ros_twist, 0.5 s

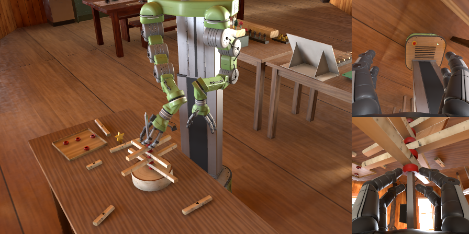R 665 78 216, 44 -46 -77, 72 69 0, 29, tips 18 -21 147, 18 24 147, -18 18 146, -18 -19 147. L 252 173 90, 0 0 -100, 0 -100 0, 126, tips 18 74 147, 18 -74 147, -18 -74 147, -18 74 147. Base. Camera 1846 910 1131, -76 -43 -48, -46 89 -6

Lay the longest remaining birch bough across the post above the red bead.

right_twist: {linear: {x: 0.000, y: 0.000, z: 0.000}, angular: {x: 0.00, y: 0.00, z: 0.00}}
right_gripper: {position: 0.039}
right_thumb: {thumb_x: 0.000, thumb_y: -0.012, thumb_z: -0.002}
right_index: {index_x: 0.000, index_y: 0.004, index_z: -0.001}
right_middle: {middle_x: 0.000, middle_y: 0.015, middle_z: 0.000}
right_ring: {ring_x: 0.000, ring_y: -0.014, ring_z: 0.000}
left_twist: {linear: {x: 0.000, y: 0.000, z: 0.000}, angular: {x: 0.00, y: 0.00, z: 0.00}}
left_gripper: {position: 0.126}
left_thumb: {thumb_x: 0.000, thumb_y: 0.000, thumb_z: 0.000}
left_index: {index_x: 0.000, index_y: 0.000, index_z: 0.000}
left_middle: {middle_x: 0.000, middle_y: 0.000, middle_z: 0.000}
left_ring: {ring_x: 0.000, ring_y: 0.000, ring_z: 0.000}
cmd_vel: {linear: {x: 0.000, y: 0.000}, angular: {z: 0.000}}
